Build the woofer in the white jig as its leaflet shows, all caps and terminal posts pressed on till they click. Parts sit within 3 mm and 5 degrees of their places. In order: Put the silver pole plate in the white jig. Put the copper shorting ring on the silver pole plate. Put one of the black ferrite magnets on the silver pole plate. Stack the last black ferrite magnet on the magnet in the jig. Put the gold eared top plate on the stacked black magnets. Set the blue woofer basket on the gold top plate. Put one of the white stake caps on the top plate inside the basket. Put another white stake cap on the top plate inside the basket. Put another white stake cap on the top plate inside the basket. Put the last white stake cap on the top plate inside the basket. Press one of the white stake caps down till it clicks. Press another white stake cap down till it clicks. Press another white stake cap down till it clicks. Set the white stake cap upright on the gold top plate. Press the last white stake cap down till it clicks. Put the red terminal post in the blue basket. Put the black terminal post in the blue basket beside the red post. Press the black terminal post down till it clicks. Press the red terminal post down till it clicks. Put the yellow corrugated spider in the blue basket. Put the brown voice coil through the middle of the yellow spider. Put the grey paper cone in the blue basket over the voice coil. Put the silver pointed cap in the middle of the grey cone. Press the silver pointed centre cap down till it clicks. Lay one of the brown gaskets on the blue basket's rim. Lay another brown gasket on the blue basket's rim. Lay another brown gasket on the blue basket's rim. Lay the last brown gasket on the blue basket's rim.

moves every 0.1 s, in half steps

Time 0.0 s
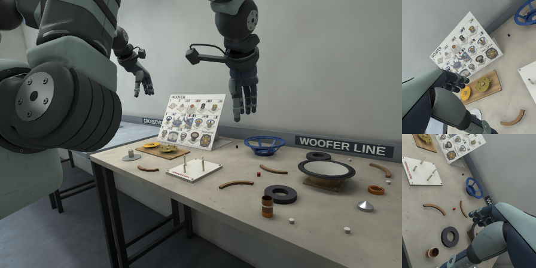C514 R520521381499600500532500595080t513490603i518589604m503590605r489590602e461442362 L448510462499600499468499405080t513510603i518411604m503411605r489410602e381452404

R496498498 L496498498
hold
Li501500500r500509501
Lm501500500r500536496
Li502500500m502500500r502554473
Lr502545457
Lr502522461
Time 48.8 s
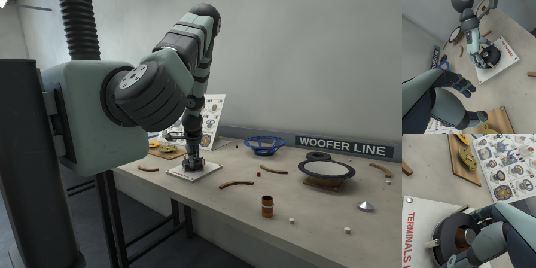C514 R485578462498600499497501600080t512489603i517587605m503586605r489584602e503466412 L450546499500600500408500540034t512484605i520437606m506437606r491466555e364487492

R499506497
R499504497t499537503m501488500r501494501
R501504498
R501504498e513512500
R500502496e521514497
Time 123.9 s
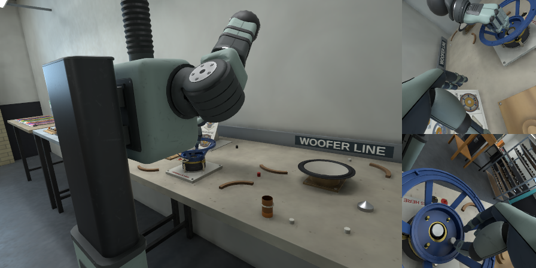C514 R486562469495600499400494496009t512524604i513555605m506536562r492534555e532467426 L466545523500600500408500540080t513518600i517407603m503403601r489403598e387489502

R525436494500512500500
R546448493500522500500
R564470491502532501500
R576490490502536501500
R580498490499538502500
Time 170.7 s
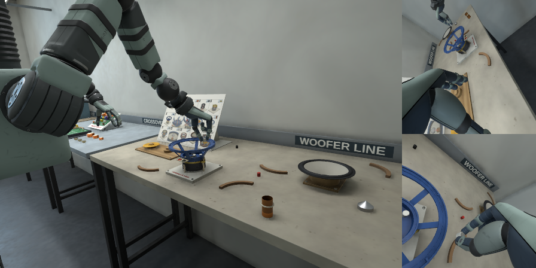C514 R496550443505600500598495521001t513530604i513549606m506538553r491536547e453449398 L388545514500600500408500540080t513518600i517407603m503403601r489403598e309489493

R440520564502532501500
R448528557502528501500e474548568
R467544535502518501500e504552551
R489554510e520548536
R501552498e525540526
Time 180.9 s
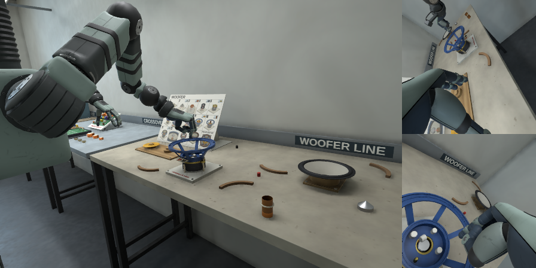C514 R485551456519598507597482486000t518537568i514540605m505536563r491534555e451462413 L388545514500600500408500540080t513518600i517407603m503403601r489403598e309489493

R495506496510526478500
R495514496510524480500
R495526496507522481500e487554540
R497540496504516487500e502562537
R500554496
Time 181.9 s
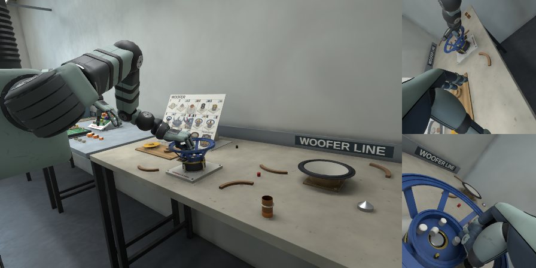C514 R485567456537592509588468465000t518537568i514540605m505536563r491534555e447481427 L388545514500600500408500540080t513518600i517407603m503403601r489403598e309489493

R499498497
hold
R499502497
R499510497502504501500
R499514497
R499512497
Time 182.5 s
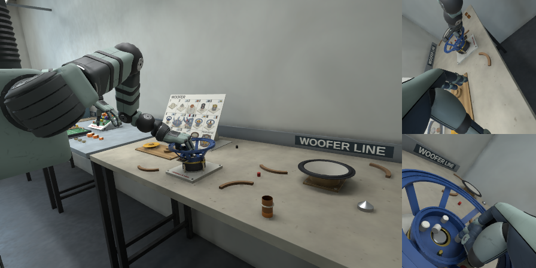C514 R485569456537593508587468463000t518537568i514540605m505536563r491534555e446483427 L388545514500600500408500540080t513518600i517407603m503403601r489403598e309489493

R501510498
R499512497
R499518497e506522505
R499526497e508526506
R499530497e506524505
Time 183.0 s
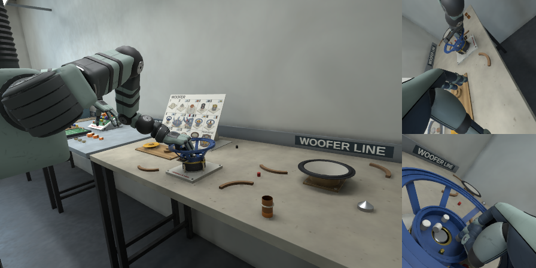C514 R485570456539592509587467463000t518537568i515540605m505536563r491534555e447485428 L388545513500600500408500540080t513518600i517407603m503403601r489403598e309489493

R498534499
R500536500
hold
hold
hold
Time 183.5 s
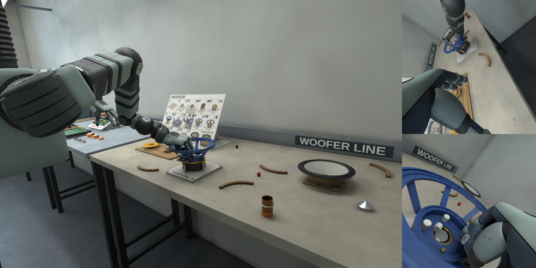C514 R485570456540591509586466463000t518537568i514541605m505536563r491534555e447486428 L387545513501600500408500540080t513518600i517407603m503403601r489403598e309488493

R501524498
R501512498
R504498497499494506500
R506484501500486504500e498470490
R508482502500480500500i500499500
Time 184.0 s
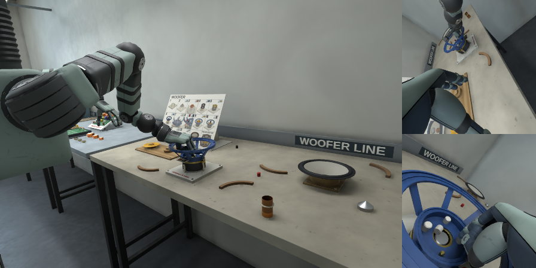C514 R486568457536593511590468469000t518537568i514540605m505536563r491534555e448482427 L389545514500600500408500540080t513518600i517407603m503403601r489403598e309489493

R508488502501476498500
R507496503500472500500
R511498505500470500500
R513500506500472500500
R513500506500472500500
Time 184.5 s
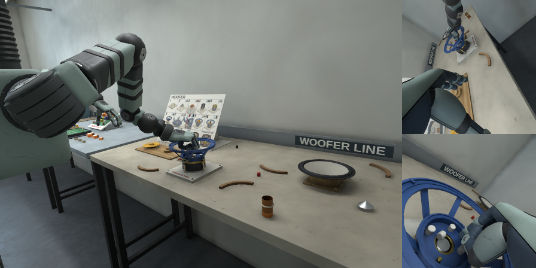C514 R488568459533592519594468492000t518537568i515539604m505536563r491534555e450477424 L388545514500600500408500540080t513518600i517407603m503403601r489403598e309489493

R511498505500470500500
R511498505502472501500
R511498505502472501500
R511500505500472500500
R511500505501474498500
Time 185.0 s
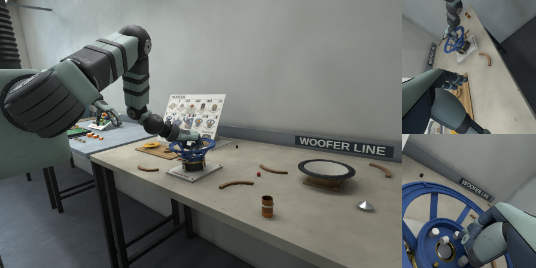C514 R491568461527592527593468516000t518537568i515539604m505536563r491534555e455473420 L388545514500600500408500540080t513518600i517407603m503403601r489403598e309489493

R512500503501476498500
R508500502500482500500
R504500500500488500500
R503500499500494500500
R501500498
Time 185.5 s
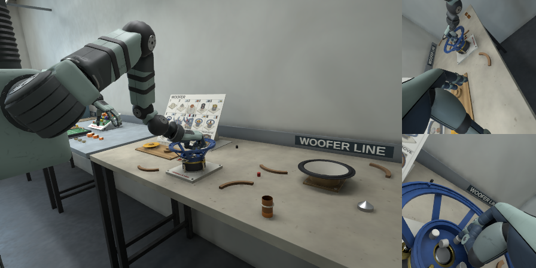C514 R492568463524592530591468528000t518537568i515539604m505536563r491534555e459472417 L388545514500600500408500540080t513518600i517407603m503403601r489403598e309489493

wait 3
R499500497
hold
R499500497
hold
hold
R500504496500498500500
R500506496499496502500
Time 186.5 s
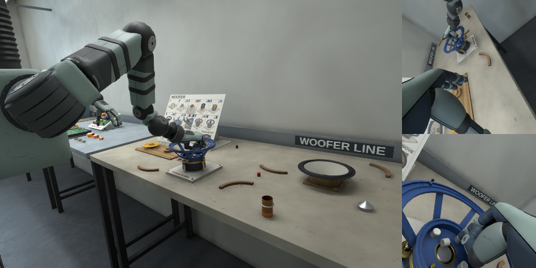C514 R492569463523592530590468528000t518537568i515539604m505536563r491534555e459472417 L388545514500600500408500540080t513518600i517407603m503403601r489403598e309489493

R502508496
R502506496
R499512497
R497518496
R497526496i500502501
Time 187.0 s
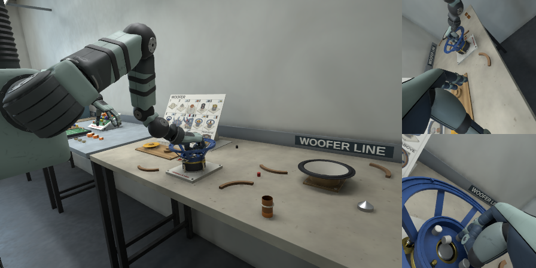C514 R492570462523592531590467529000t518537568i515539604m505536563r491534555e460473417 L388545513500600500408500540080t513518600i517407603m503403601r489403598e309489493

R499532497
R499536497i500502501
R497540496
R499540497i499501500
Ri499502501
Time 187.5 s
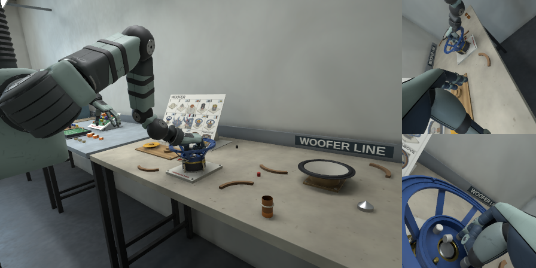C514 R492570462525591532589466529000t518537568i514541605m505536563r491534555e460475418 L387545513501600500408500540080t513518600i517407603m503403601r489403598e309489493

R501528498
R501516498
R503500499497494505500i500499500
R499486502498486504500
R496484505499480502500
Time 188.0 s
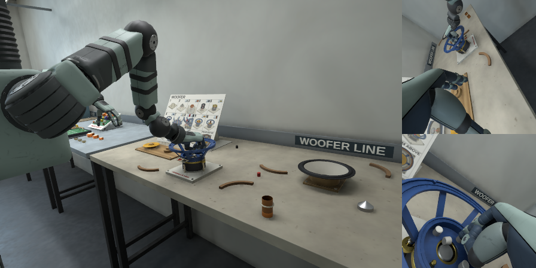C514 R492569463521593532588468535000t518537568i514541605m505536563r491534555e461472416 L389545514500600500408500540080t513518600i517407603m503403601r489403598e309489493

R491488505500476500500
R488494503500472500500
R489498504500470500500
R493500505500470500500
R492500507502472501500
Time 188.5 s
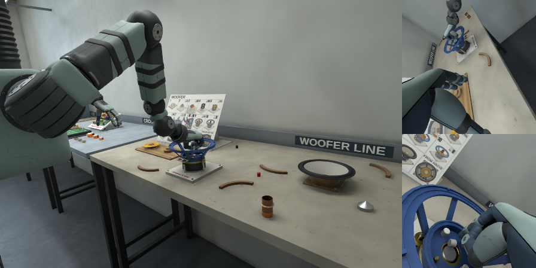C514 R489568465512593536577468556000t518537568i514540605m505536563r491534555e466467409 L388545514500600500408500540080t513518600i517407603m503403601r489403598e309489493

R490500506502472501500
R490498506500470500500
R490498506500470500500
R492498507500472500500
R493500505500474500500
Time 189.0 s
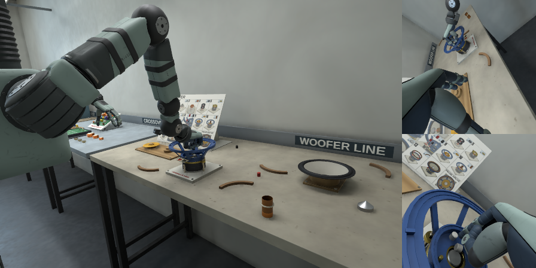C514 R486568468503593538560469573000t518537568i514540605m505536563r491534555e470466404 L388545514500600500408500540080t513518600i517407603m503403601r489403598e309489493

R493500505500476500500
R494500504503480499500
R495500502502486501500
R496502498500492500500
hold
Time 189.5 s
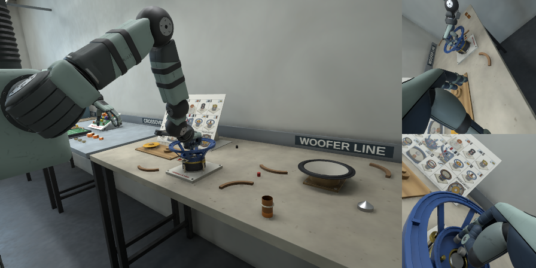C514 R485568469498592538550468581000t518537568i514540605m505536563r491534555e473468403 L388545514500600500408500540080t513518600i517407603m503403601r489403598e309489493

hold
hold
R501500498502502501500
R501502498502504501500
R501506498
R499508497
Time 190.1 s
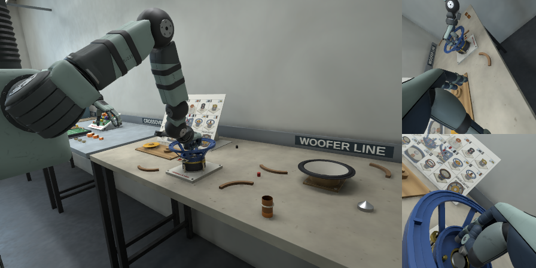C514 R485569469498592539551468579000t518537568i514540605m505536563r491534555e473469403 L388545514500600500408500540080t513518600i517407603m503403601r489403598e309489493

R500512496
R500516496
R498524495497500501500
R498532495
R498536495
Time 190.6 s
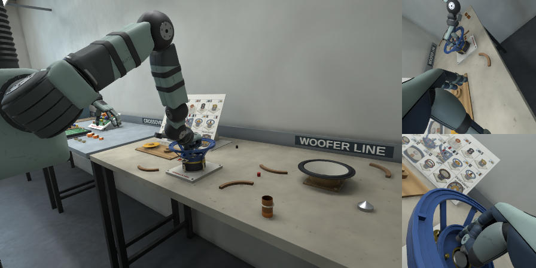C514 R485570469499591540551466579000t518537568i514541605m505536563r491534555e474470404 L388545513500600500408500540080t513518600i517407603m503403601r489403598e309489493

R498538495
hold
hold
hold
R500526496
R500516496
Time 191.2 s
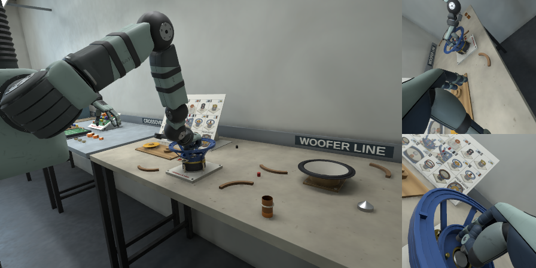C514 R485570469499591540551466579000t518537568i514541605m505536563r491534555e474471404 L388545513500600500408500540080t513518600i517407603m503403601r489403598e309489493

R501504498
R499490497
R500470496
R498450495i500501500
R498436495i500501500
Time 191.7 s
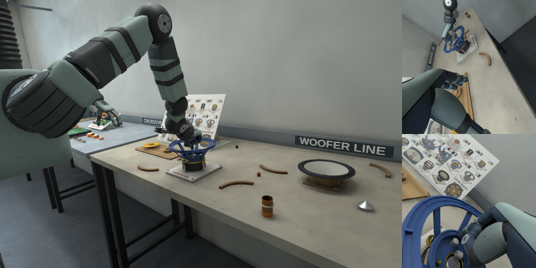C514 R485565469498592538551468580000t518537568i515540604m505536563r491534555e471465401 L388545514500600500408500540080t513518600i517407603m503403601r489403598e309489493

R498434495i500501500
R499440497
R501454498i500501501
R501474498
hold
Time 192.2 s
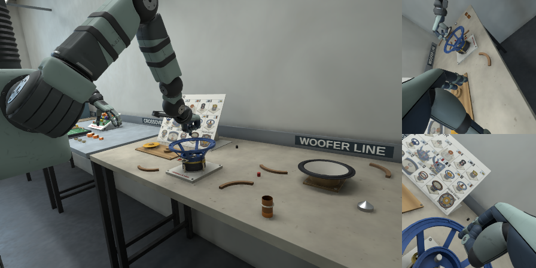C514 R485552469498593538551468580000t518537568i515539604m505536563r491534555e466455395 L388545514500600500408500540080t513518600i517407603m503403601r489403598e309489493

hold
hold
Rt500500502i499503501
Rt499498515i498515504
Rt497484532i497530504
Rt496465534i499538500
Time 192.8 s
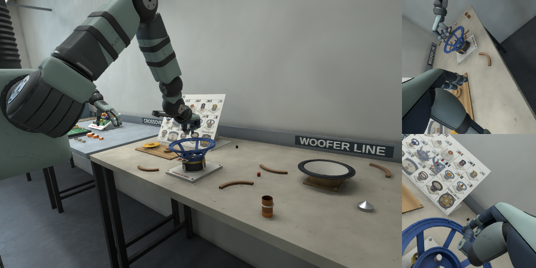C514 R485552469498593538551468580004t516531590i512560608m505536563r491534555e466455395 L388545514500600500408500540080t513518600i517407603m503403601r489403598e309489493

Rt496456521i500533497
Rt498465506
Rt499483499i500513496
Rt500494499i500508498
Rt500497499
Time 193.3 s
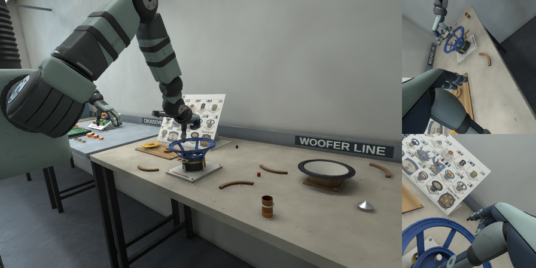C514 R485552469498593538551468580058t513491604i513587605m505536563r491534555e466455395 L388545514500600500408500540080t513518600i517407603m503403601r489403598e309489493

hold
hold
hold
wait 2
R502496496498492499500t500509502i500492502
R504494497496482498500t500512502i500488502
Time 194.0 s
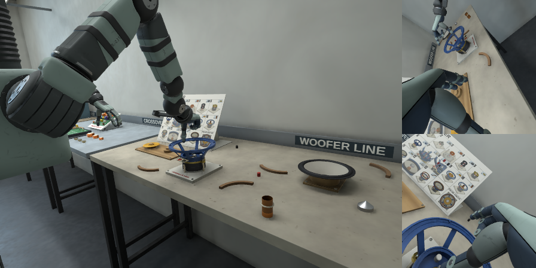C514 R485551469497593537548469582055t513493604i513585605m505536563r491534555e467455395 L388545514500600500408500540080t513518600i517407603m503403601r489403598e309489493

R505492498496474498500t500515501i500486501
R506494496494470499500t500512500i500488500
R506496496492466498500t500510500i500490500
R506498496493464497500t500510500i500490500
R505498498493464497500t500511500i500489500
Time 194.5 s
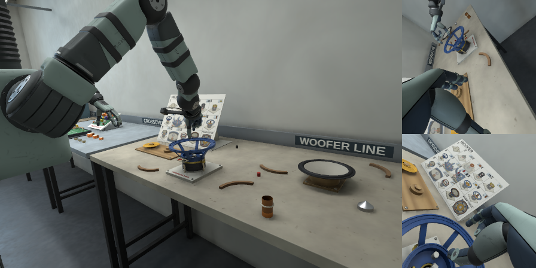C514 R486551469489595529522473594027t513511605i513567606m505536563r491534555e472457391 L388545514500600500408500540080t513518600i517407603m503403601r489403598e309489493

R505498498493464497500t500511500i500489500
R505496498494464495500t500509500i500489500
R505498498494464495500t500508500i500495500
R505498498494464495500t500503500i500496500
R505498498494464495500
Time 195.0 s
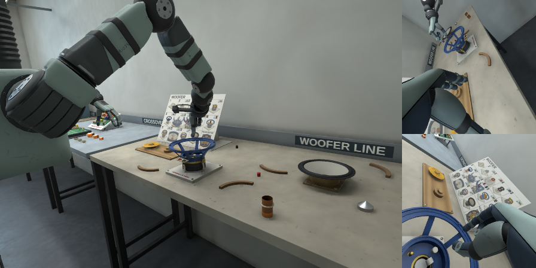C514 R488550469485597519489479597011t513522605i513556606m505536563r491534555e476462392 L388545514500600500408500540080t513518600i517407603m503403601r489403598e309489493

R505500498495464493500t500507498i501490498m500500499r500500499
R504500497495466493500t500501500i500499500m500501500r501500500
R504500497496466494500t499501500r500500501
R504500497496464494500r500500501
R505500498497464492500
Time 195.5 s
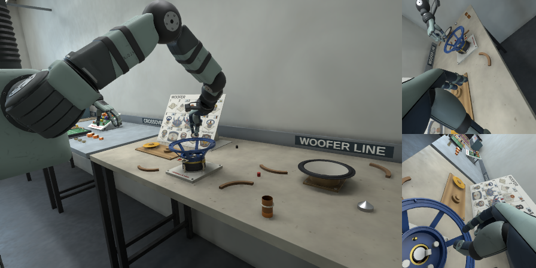C514 R489550469487599510457485589008t512524604i513554606m505537563r492534556e479467395 L388545514500600500408500540080t513518600i517407603m503403601r489403598e309489493

R504502497497464492500
R503504499497464492500m500499500
R503504499497464492500
R504504497497464492500
R504506497497466492500
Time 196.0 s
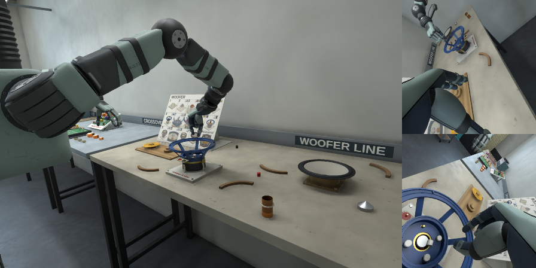C514 R490552469492600504429491570008t512524604i513554606m505536563r492534556e481476399 L388545514500600500408500540080t513518600i517407603m503403601r489403598e309489493

R502508496500466491500
R502516496500468491500
R500534496500478496500
R497552492501490498500
R497554492
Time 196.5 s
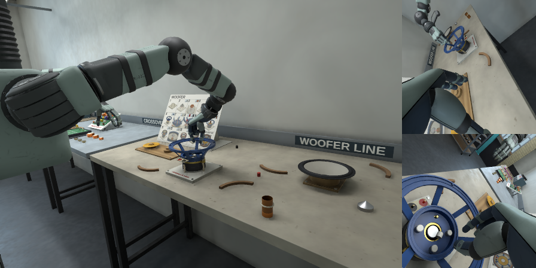C514 R491560468496600503417494555008t512524604i513554606m505536563r492534556e483485403 L388545514500600500408500540080t513518600i517407603m503403601r489403598e309489493

R496544494
R498524495
hold
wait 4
R499496497
hold
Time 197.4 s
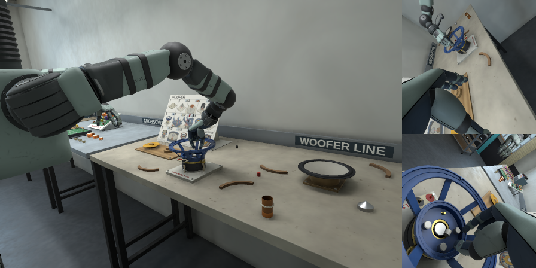C514 R490565468496600503417494555008t512524604i513554606m505536563r492534556e483488404 L388545514500600500408500540080t513518600i517407603m503403601r489403598e309489493

hold
hold
R498500495
R495504493498498499500
R492506494
R490506493497498496500
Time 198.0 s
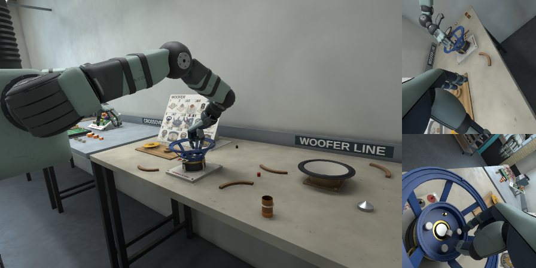C514 R490565468496600502416495554008t512524604i513554606m505536563r492534556e482488405 L388545514500600500408500540080t513518600i517407603m503403601r489403598e309489493

R493506492
R493506492499498497500
R493506492499496497500
R492506494
R492506494499498497500
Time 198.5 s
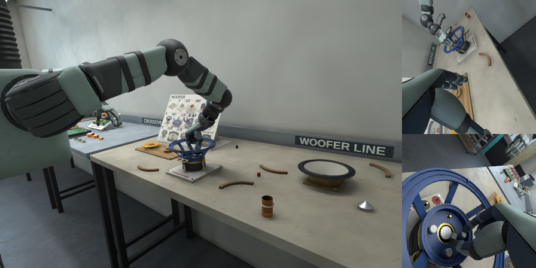C514 R488567467499600501415498553008t512524604i513554606m505536563r492534556e480486406 L388545514500600500408500540080t513518600i517407603m503403601r489403598e309489493

R492506494
R495506493498498499500
R498508495
R500510496
R499508497
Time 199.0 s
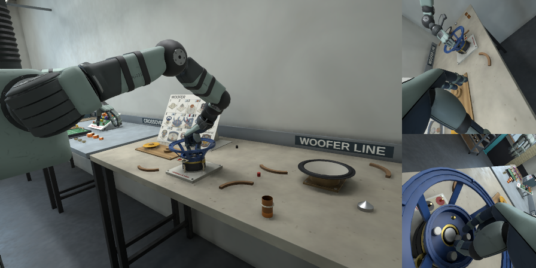C514 R487569466499600500414500552008t512524604i513554606m505536563r492534556e480486407 L388545514500600500408500540080t513518600i517407603m503403601r489403598e309489493

R499508497
R499506497
R499506497
R500504496
R500504496
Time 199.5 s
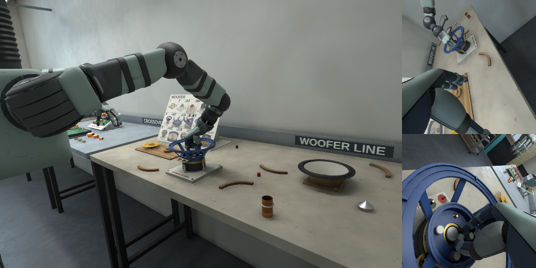C514 R487571466499600500414499552008t512524604i513554606m505536563r492534556e480487408 L388545514500600500408500540080t513518600i517407603m503403601r489403598e309489493

R499498497
R499498497i499500500
hold
hold
hold
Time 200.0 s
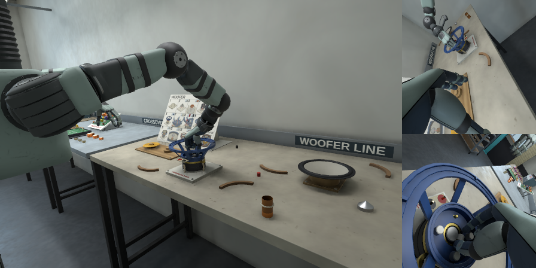C514 R487571466499600500414500552008t512524604i513554606m505536563r492534556e480487408 L388545514500600500408500540080t513518600i517407603m503403601r489403598e309489493

hold
R500500496501498498500t500503500i500497500
R501500494501494498500t500505500i501494500
R501500494500492500500t500505500
R503500495500492500500t500505500i501493500
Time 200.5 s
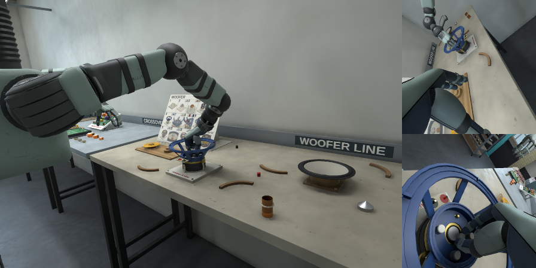C514 R487571466500600500412500548002t512528605i513549606m505536563r492534556e480488408 L388545514500600500408500540080t513518600i517407603m503403601r489403598e309489493

R502498496500496500500t500505500i500494500
Rt501503499i501495498r500500499
Rt501507497i501492496m500500498r500500498
Rt501512495i502488494m500500497r500500497
R499500497i502490496
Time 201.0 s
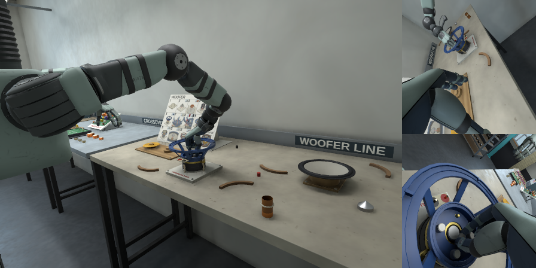C514 R487571466500600500412500547000t512529604i514547605m505536560r492534554e480489408 L388545514500600500408500540080t513518600i517407603m503403601r489403598e309489493

Rt501512496i502490496m500500497r500500498
Rm500500497r500500498
Rr500500498
R499494497i501489496m500500497r500500498
R499488497
